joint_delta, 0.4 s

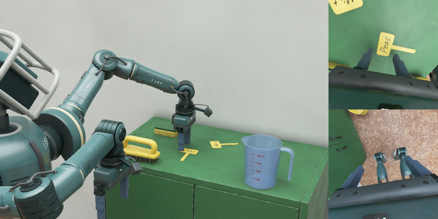R joints 105 9 -81 100 -73 98 -87, 350 40 996, 0 0 -100, 0 -100 0, 110. L joints 5 123 -36 84 -51 69 -22, 303 631 925, 0 -1 -100, 6 -100 1, 54. Torso joints 297. Camera 1022 -1065 1747, -40 85 -35, 90 43 1

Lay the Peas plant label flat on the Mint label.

R500499500499500500500500 L496488491506491480504500
